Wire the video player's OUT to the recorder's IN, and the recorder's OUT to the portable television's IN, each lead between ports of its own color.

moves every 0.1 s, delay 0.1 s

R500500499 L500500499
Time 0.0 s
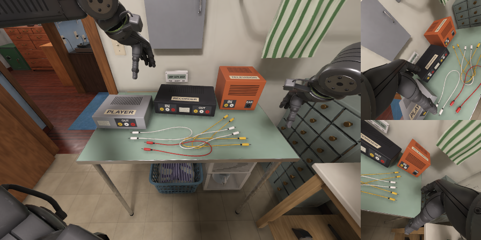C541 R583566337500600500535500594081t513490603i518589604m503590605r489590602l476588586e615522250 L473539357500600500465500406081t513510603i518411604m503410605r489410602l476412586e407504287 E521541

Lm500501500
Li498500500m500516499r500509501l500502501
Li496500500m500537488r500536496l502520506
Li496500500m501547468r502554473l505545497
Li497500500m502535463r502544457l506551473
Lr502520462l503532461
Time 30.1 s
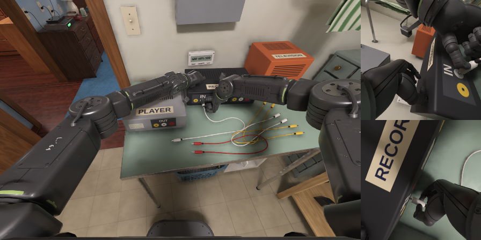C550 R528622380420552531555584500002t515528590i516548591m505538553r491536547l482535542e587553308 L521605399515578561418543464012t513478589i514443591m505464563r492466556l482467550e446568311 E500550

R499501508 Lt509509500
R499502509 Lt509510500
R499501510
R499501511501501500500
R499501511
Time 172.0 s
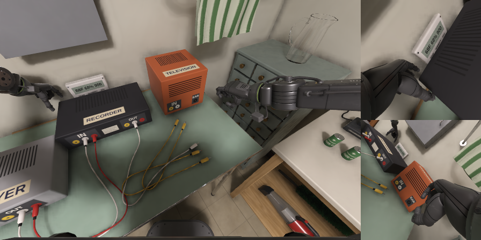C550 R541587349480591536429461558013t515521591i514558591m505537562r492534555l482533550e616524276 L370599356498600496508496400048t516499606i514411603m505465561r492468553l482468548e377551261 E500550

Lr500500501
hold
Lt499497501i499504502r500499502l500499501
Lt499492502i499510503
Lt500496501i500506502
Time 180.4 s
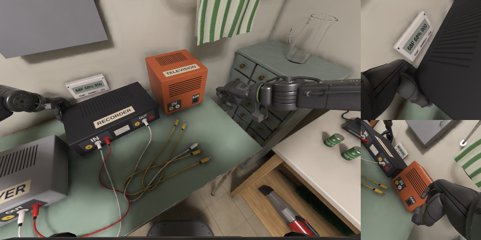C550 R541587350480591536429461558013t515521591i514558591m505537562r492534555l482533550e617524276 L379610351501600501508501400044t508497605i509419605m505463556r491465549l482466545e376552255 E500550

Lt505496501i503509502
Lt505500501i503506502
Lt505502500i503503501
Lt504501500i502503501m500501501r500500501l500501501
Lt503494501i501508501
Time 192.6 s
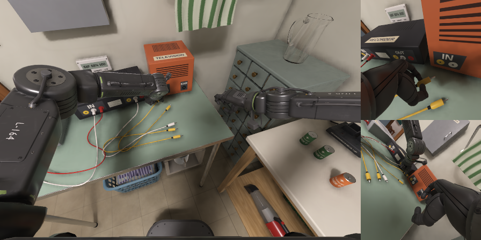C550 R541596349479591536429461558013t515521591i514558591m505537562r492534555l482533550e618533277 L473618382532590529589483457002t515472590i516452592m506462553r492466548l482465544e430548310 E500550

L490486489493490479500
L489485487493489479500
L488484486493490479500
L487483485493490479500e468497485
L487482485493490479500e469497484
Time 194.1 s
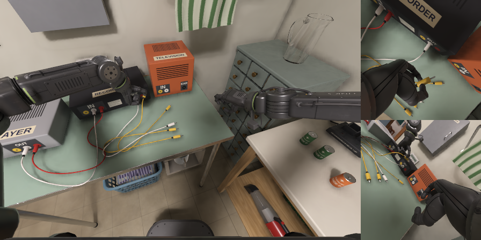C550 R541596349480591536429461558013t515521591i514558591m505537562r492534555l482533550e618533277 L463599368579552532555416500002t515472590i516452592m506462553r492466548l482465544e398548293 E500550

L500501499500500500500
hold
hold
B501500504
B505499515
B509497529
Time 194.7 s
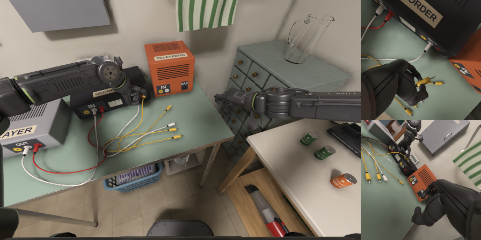C550 R541596349479591536429461558013t515521591i514558591m505537562r492534555l482533550e618533277 L463599368579552532555416501002t515472590i516452592m506462553r492466548l482465544e398549293 E500550

B513495543
B517494554
B520494563
B522494569
B523494573
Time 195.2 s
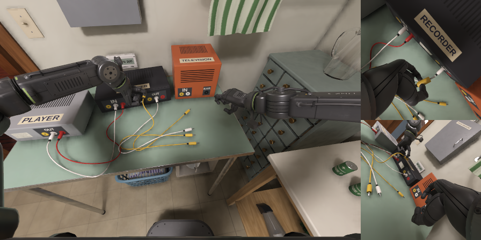C550 R541596350479591536429461558013t515521591i514558591m505537562r492534555l482533550e619533273 L463599368579552532555416501002t515472590i516452592m506462553r492466548l482465544e399549294 E500550

L499500499 B523494572
B521494568
B519494562
B516495553
B513496540
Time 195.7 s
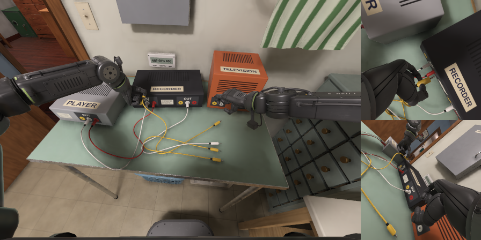C550 R541596349480591536429461558013t515521591i514558591m505537562r492534555l482533550e619533274 L463599367579552532555416501002t515472590i516452592m506462553r492466548l482465544e399549293 E500550

B508497527
B504499513
hold
hold
hold
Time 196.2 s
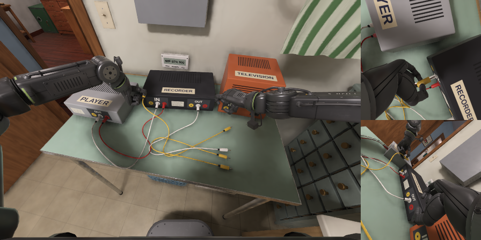C550 R541596349480591536429461558013t515521591i514558591m505537562r492534555l482533550e618533277 L463599368579552532555416501002t515472590i516452592m506462553r492466548l482465544e398549292 E500550

hold
R492501505501500500500 L500503498
R482501510503499499500 L500506496
R469501518504498498500 L500511495
R458502525506498498500 L500515494
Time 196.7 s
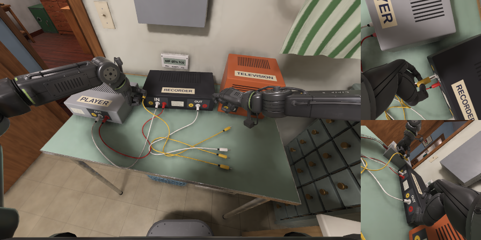C550 R538596352480591537428460557013t515521591i514558591m505537562r492534555l482533550e617533279 L463600367579552532555416501002t515472590i516452592m506462553r492466548l482465544e398549292 E500550

R450502531507498497500 L500518493
R445502534508498497500 L500519492
R443502535509497497500 L500520492
R442502535509497498500e450511541 L501520492
R442502535509497498500e448511537 L501521493
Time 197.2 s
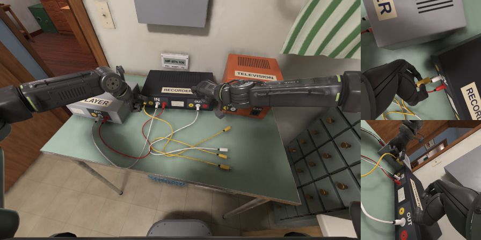C550 R517596365483588545425459551013t515521591i514558591m505537562r492534555l482533550e603537296 L463608365579552532555416501002t515472590i516452592m506462553r492466548l482465544e397552291 E500550

R442501535509498497500e446511533 L501521494
R442501535509498497500e442512530 L501521496
R442502535509498497500 L501521498
R442504535510497497500 L501521501
R444507534511496496500 L501520504
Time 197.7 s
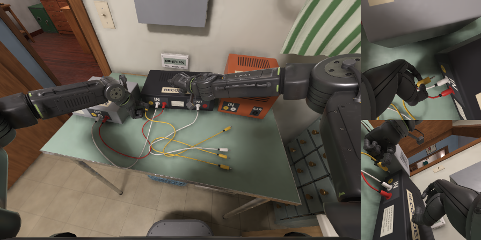C550 R494597380484583554421456543013t515521591i514558591m505537562r492534555l482533550e580541309 L463616363579552532555416501002t515472590i516452592m506462553r492466548l482465544e397555291 E500550

R451514531509497497500 L502516507
R461522525 L502513509
R475524517 L501508508
R486523510 L501505507
R495516504
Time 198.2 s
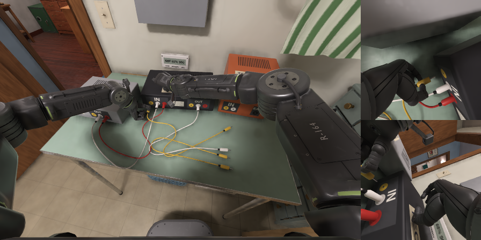C550 R477604391485578560418455537013t514521591i514558591m505537562r492534555l482533550e559551313 L464621366579552532555416501002t515472590i516452592m506462553r492466548l482465544e400558293 E500550

R499511502
hold
Rt505498501
Rt507498501
hold
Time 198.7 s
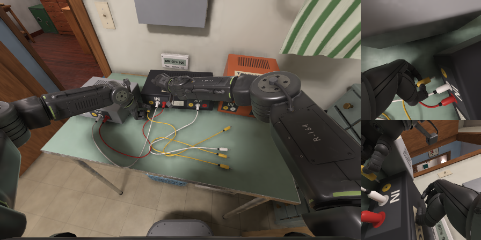C550 R476605392486578561418456537012t510523590i514558591m505537562r492534555l482533550e556553314 L464622368579552532555416501002t515472590i516452592m506462553r492466548l482465544e401559295 E500550

R500508501t508497501 Lt503484491r500499499l500499499
Rt509496501
Rt510496501 L500501501
Rt511495502
Rt512495502 L501501501
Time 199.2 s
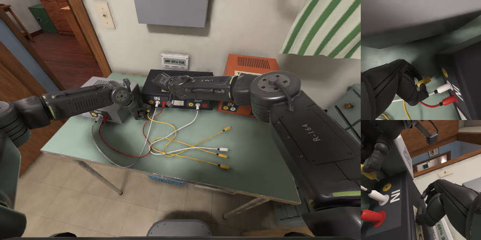C550 R476605392486578561418456537011t510524589i514558591m505537562r492534555l482533550e555553314 L464622368579552532555416501002t516472590i516452592m506462553r492465547l481464543e401559295 E500550

Rt513494502
hold
Rt514493502 L500501500
Rt515493501
hold
Rt515493501
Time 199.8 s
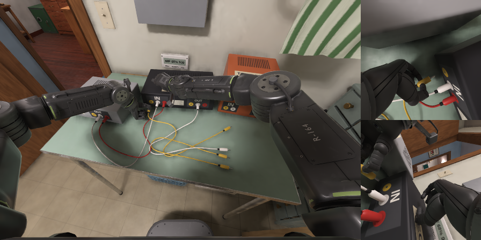C550 R476604393486578561418457537011t511524590i514558591m505537562r492534555l482533550e555553314 L464622368579552532555416501002t516472590i516452592m506462553r492465547l481464543e401559295 E500550

Rt515492501
hold
hold
Rt514491502
hold
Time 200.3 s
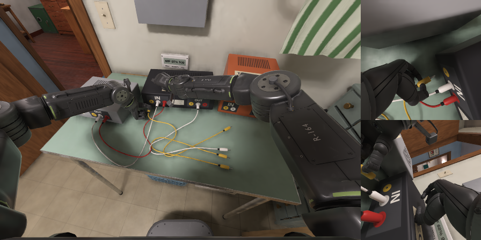C550 R476604393486578561418457537011t512524590i514558591m505537562r492534555l482533550e555553314 L464622368579552532555416501002t516472590i516452592m506462553r492465547l481464543e401559295 E500550

hold
Rt515491501
Rt515491501
hold
Rt515491500
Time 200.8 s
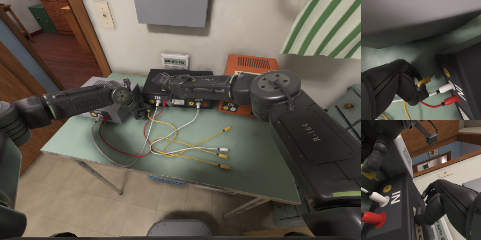C550 R476604393486578561418457537012t512523591i514558591m505537562r492534555l482533550e555553314 L464622368579552532555416501002t516472590i516452592m506462553r492465547l481464543e401559295 E500550

hold
Rt514491500
Rt514491500
Rt514492499
hold
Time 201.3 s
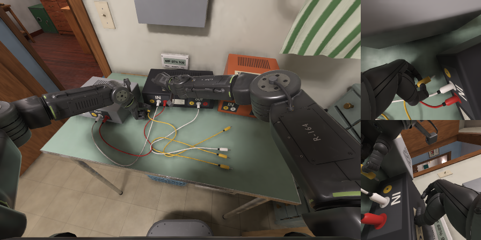C550 R476604393486578561418457537013t511521589i514558591m505537562r492534555l482533550e555553314 L464622368579552532555416501002t516472590i516452592m506462553r492465547l481464543e401559295 E500550

Rt514491500
hold
hold
hold
Rt512492500
hold
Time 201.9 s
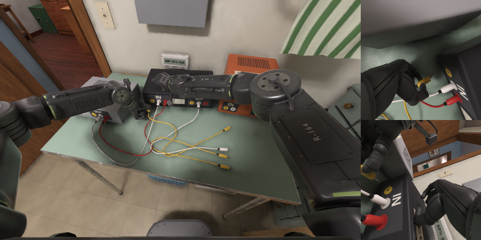C550 R476604393486578561418457537014t513521589i514558591m505537562r492534555l482533550e555552314 L464622368579552532555416501002t516472590i516452592m506462553r492465547l481464543e401559295 E500550

hold
hold
hold
hold
Rt511492500
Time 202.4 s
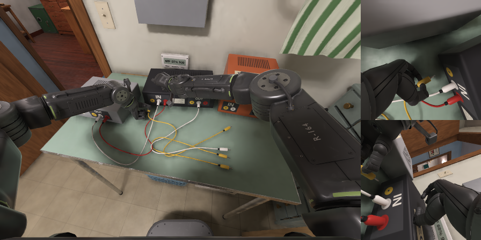C550 R476604393486578561418457537014t513521589i514558591m505537562r492534555l482533550e555552314 L464622368579552532555416501002t516472590i516452592m506462553r492465547l481464543e401559295 E500550

Rt511492501
hold
Rt511492501
Rt511491501
hold
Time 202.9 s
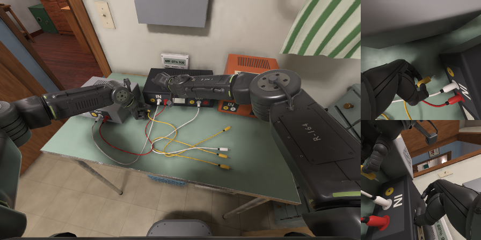C550 R476604392486578561418457537014t512521589i514558591m505537562r492534555l482533550e555552314 L464622368579552532555416501002t516472590i516452592m506462553r492465547l481464543e401559295 E500550

Rt511492501
hold
hold
Rt512492501
Rt512492501
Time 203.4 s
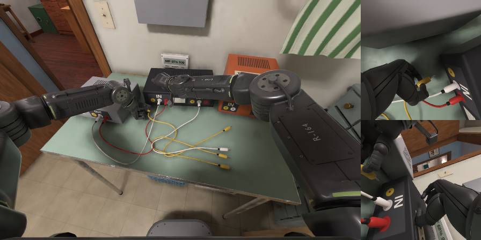C550 R476604393486578561418457537014t510520589i514558591m505537562r492534555l482533550e555552314 L464622368579552532555416501002t516472590i516452592m506462553r492465547l481464543e401559295 E500550

hold
Rt512492501
hold
hold
hold
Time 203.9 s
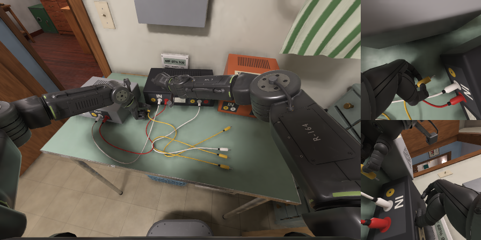C550 R476604393486578561418457537015t510520589i514558591m505537562r492534555l482533550e555553314 L464622368579552532555416501002t516472590i516452592m506462553r492465547l481464543e401559295 E500550

hold
hold
hold
hold
Rt512493500
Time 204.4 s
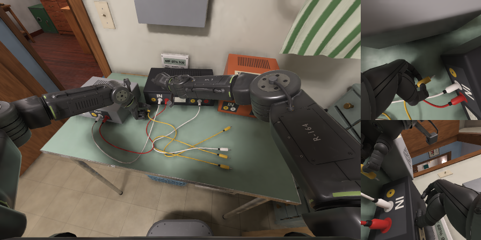C550 R476604393486578561417457537015t509519589i514558591m505537562r492534555l482533550e555553314 L464622368579552532555416501002t516472590i516452592m506462553r492465547l481464543e401559295 E500550

hold
hold
Rt511493501
hold
Rt511494501
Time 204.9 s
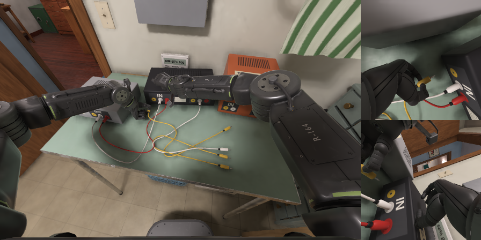C550 R476604392486578561417457537016t509519589i514558591m505537562r492534555l482533550e555553314 L464622368579552532555416501002t516472590i516452592m506462553r492465547l481464543e401559295 E500550

Rt511494501
Rt511494501
Rt511494501
hold
Rt511494501
hold
Rt510494501
hold
hold
Rt510494501
hold
hold
Rt509494501
hold
hold
Rt509494501
Rt508495501
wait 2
Lt501485491r500499500
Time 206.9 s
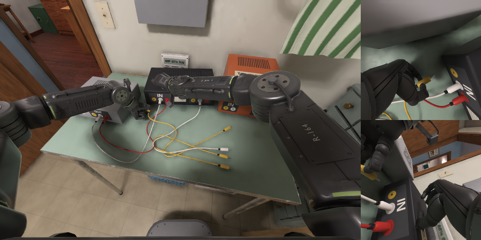C550 R476605392486578561418457537016t506518589i514558591m505537562r492534555l482533550e555553314 L464622368579552532555416501002t516472590i516452592m506462553r492465547l481464543e401559295 E500550

hold
hold
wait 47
Lt500485492i503515489
hold
hold
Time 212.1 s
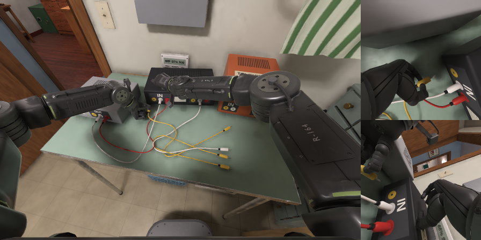C550 R476605392486578561418457537016t506518589i514558591m505537562r492534555l482533550e555553314 L464622368579552532555416501002t515472590i516452592m506462553r492464547l481464543e401559295 E500550

hold
hold
L503500507499502500500t501484491i503516489
L507500515498503500500
L510499520498504500500
L510499522498504500500e524500517
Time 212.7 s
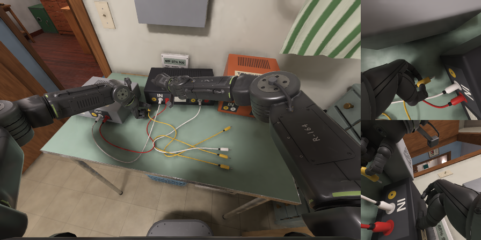C550 R476605392486578561418457537016t506518589i514558591m505537562r492534555l482533550e555553314 L465622370580552531555416501002t514472590i516452592m506462553r492464547l481464543e403559296 E500550

L508500520
L504500517
L502501515
L501501513
L501501510
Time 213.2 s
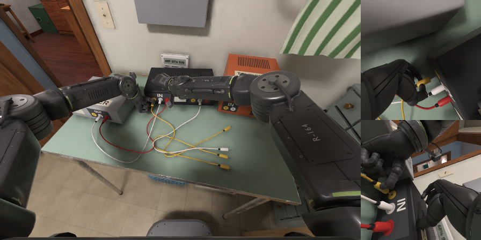C550 R476605392486578561418457537016t506518589i514558591m505537562r492534555l482533550e555553314 L467621377581553527555416500002t514471590i516452592m506462553r492464547l481464543e411560301 E500550

hold
hold
hold
Lt503484491i503516488
hold
hold
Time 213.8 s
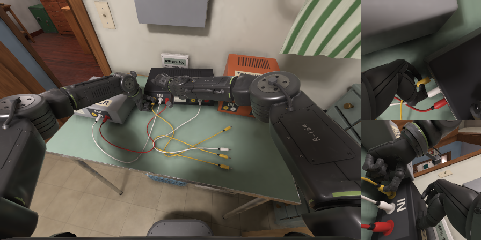C550 R476605392486578561418456537016t506518589i514558591m505537562r492534555l482533550e555553314 L468621380581553527555416500001t514471590i516452592m506462553r492464547l481464543e413561303 E500550

hold
hold
hold
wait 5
L500500502499500500500
L500500504t503481489i504518487
